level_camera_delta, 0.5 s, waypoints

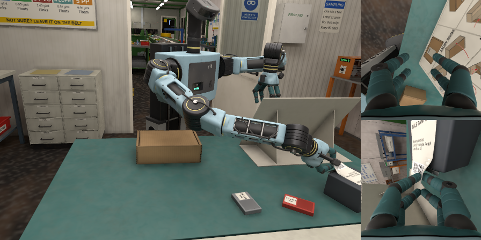R 503 393 745, 75 53 40, -47 85 -24, 0, tips 19 -5 131, 19 8 131, -19 6 130, -19 -6 131. L 394 287 1095, 0 100 0, 51 0 -86, 44, tips 19 30 131, 19 -30 131, -19 -30 131, -19 30 131. Base. Camera 1347, 1 34 94, 100 -4 0

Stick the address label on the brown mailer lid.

R503441483500500500500t500507497i500488494m500491495r500510495 L499500500500500500501t500499500m500501500r500500500 B500500500
